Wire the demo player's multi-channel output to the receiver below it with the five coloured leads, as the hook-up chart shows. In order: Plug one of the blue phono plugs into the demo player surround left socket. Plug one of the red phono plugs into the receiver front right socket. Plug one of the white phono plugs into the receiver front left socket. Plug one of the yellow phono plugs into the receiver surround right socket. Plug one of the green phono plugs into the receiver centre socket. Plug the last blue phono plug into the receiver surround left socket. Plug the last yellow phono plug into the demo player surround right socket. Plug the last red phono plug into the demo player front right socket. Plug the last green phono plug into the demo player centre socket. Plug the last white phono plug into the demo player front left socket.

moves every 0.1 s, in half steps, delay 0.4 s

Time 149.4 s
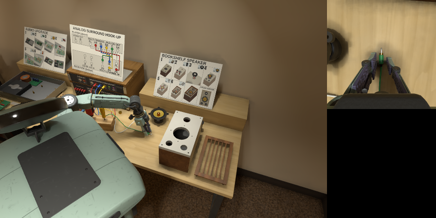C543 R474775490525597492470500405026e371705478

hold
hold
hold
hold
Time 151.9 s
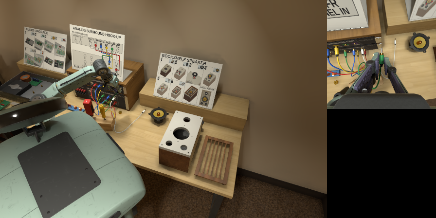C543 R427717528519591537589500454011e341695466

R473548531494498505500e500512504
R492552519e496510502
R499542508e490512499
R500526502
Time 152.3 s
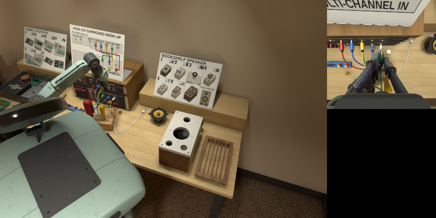C543 R407719539512595527593499464011e339696465

hold
hold
hold
hold
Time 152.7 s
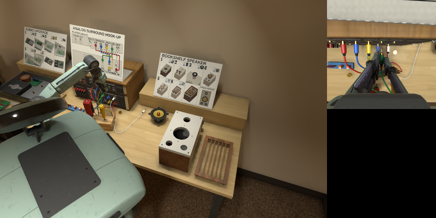C543 R403729543509596525594500465011e338698466

R503500506
R506500513
R506500515
R506500513
R505498511
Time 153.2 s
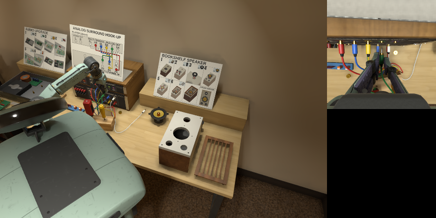C543 R403730543510596525594500465011e338699466

R505500511
R506500513
R506500515
R508500519
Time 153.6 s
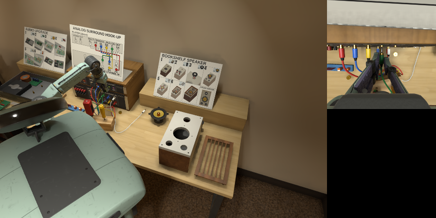C543 R404730546510596525594500465011e341699467

R508500517
R506502517
hold
hold
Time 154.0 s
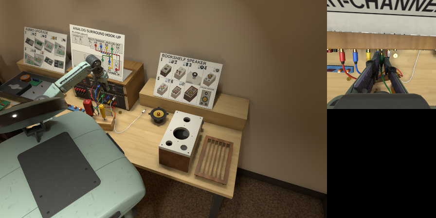C543 R405730548509597524593500464011e343699469

R500500502
R500500498
R500500496
hold
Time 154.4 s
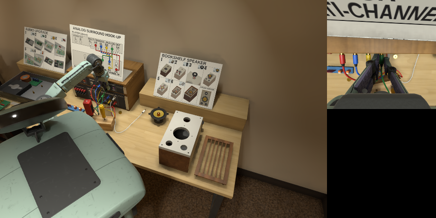C543 R406730550509597524593500464011e345699470

hold
R500500500500500500511
hold
hold
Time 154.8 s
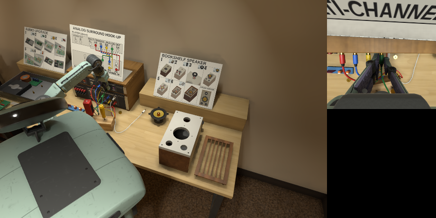C543 R406730550509596525594500465011e344699469

R500500500
hold
hold
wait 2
R497480492
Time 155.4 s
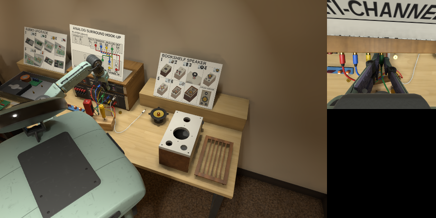C543 R406730550509596525594500465012e344700469

R498458480
R512444462e494470485
R534446446502502498500e496466484
R567466436506504497500e503474492
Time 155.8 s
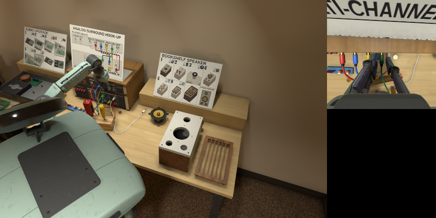C543 R406730550509596525594500465022e344700469

R593488433506506497504e514486500
R604506440506508497500e529494511
R611514447504510498500e544498517
R612528461500510498500e559504524
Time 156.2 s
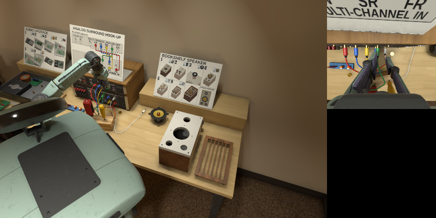C543 R408720543510596526593500464022e343694467

R608540476498510500500
R604556493496512502500
R599566507494512503500
R583576523494510501500
